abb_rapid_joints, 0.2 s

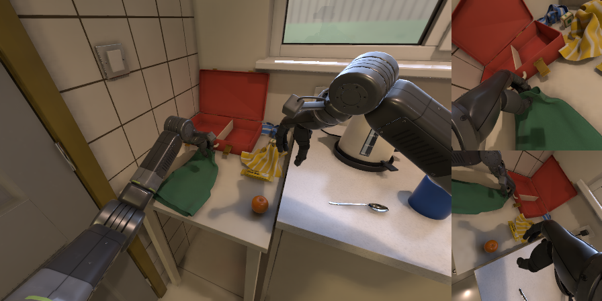R joints 93 20 -59 92 67 -89 30, 541 -6 1051, 0 0 -100, 82 57 0, 46, tips 15 17 124, 24 77 125, 6 78 125, -10 40 66, -21 39 60. L joints 62 25 -21 67 33 -72 3, 702 302 878, 11 -1 -99, -99 9 -11, 0, tips 16 -41 123, 24 -56 125, 5 -55 124, -10 -43 56, -22 -42 51. Torso joints 225. Base. Head 17 29. Camera 135 28 1329, 78 26 -57, 30 -95 -3
T_ROB_R: MoveAbsJ [93.2,20.0,-58.6,91.7,67.4,-88.9,29.9], vmax, fine, tool0;
T_ROB_R: g_MoveTo 45.8;
T_ROB_R: Set_thumb [14.7,16.6,124.4];
T_ROB_R: Set_index [23.6,77.1,125.5];
T_ROB_R: Set_middle [6.3,77.5,125.4];
T_ROB_R: Set_ring [-9.8,39.8,66.5];
T_ROB_R: Set_little [-21.0,39.3,59.8];
T_ROB_L: MoveAbsJ [61.6,25.3,-20.9,67.2,32.9,-72.5,2.9], vmax, fine, tool0;
T_ROB_L: g_MoveTo 0.0;
T_ROB_L: Set_thumb [15.8,-40.6,123.0];
T_ROB_L: Set_index [24.3,-56.1,125.0];
T_ROB_L: Set_middle [5.2,-55.1,124.3];
T_ROB_L: Set_ring [-10.0,-42.7,56.0];
T_ROB_L: Set_little [-21.8,-41.9,50.6];
Set_torso [225.2];
Set_base [0.0,0.0,0.0];
Set_head [17.4,29.0];

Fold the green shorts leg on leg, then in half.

T_ROB_R: MoveAbsJ [93.2,20.0,-58.6,91.8,67.4,-88.9,30.0], vmax, fine, tool0;
T_ROB_R: g_MoveTo 45.7;
T_ROB_R: Set_thumb [14.7,16.7,124.4];
T_ROB_R: Set_index [23.6,76.9,125.5];
T_ROB_R: Set_middle [6.3,77.4,125.4];
T_ROB_R: Set_little [-20.7,39.3,59.9];
T_ROB_L: MoveAbsJ [62.0,25.9,-20.6,68.5,34.0,-74.0,2.2], vmax, fine, tool0;
T_ROB_L: Set_thumb [16.9,-56.3,116.7];
T_ROB_L: Set_index [21.6,-48.2,121.3];
T_ROB_L: Set_middle [5.2,-48.4,121.2];
T_ROB_L: Set_ring [-10.1,-43.0,55.9];
T_ROB_L: Set_little [-21.4,-41.6,50.9];
